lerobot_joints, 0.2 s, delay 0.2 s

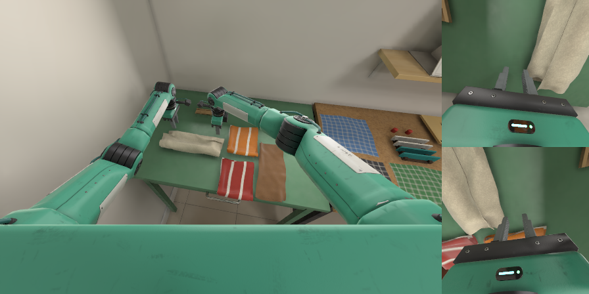R joints 65 -1 -79 42 65 -79 -36, 711 11 823, -1 0 -100, 98 -19 -1, 30. L joints 51 10 -26 45 25 -92 -89, 754 248 824, -2 1 -100, -98 18 2, 30. Torso joints 724. Base. Head 0 55. Camera 129 1 1504, 57 0 -82, 0 -100 0
{"right_j1.pos": 64.8, "right_j2.pos": -1.3, "right_j3.pos": -79.3, "right_j4.pos": 41.6, "right_j5.pos": 65.2, "right_j6.pos": -78.9, "right_j7.pos": -36.3, "right_grip.pos": 27, "left_j1.pos": 50.6, "left_j2.pos": 9.5, "left_j3.pos": -26.0, "left_j4.pos": 45.2, "left_j5.pos": 25.4, "left_j6.pos": -91.9, "left_j7.pos": -89.2, "left_grip.pos": 28, "t1.pos": 724.5, "forward.pos": 0.0, "left.pos": 0.0, "turn_left.pos": 0.0, "pan.pos": 0.0, "tilt.pos": 55.1}

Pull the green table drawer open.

{"right_j1.pos": 66.3, "right_j2.pos": 0.8, "right_j3.pos": -81.8, "right_j4.pos": 46.4, "right_j5.pos": 61.8, "right_j6.pos": -76.2, "right_j7.pos": -32.0, "right_grip.pos": 27, "left_j1.pos": 49.3, "left_j2.pos": 10.4, "left_j3.pos": -25.2, "left_j4.pos": 49.9, "left_j5.pos": 25.2, "left_j6.pos": -88.4, "left_j7.pos": -88.3, "left_grip.pos": 28, "t1.pos": 725.7, "forward.pos": -0.2, "left.pos": 0.0, "turn_left.pos": 0.0, "pan.pos": 0.0, "tilt.pos": 55.1}
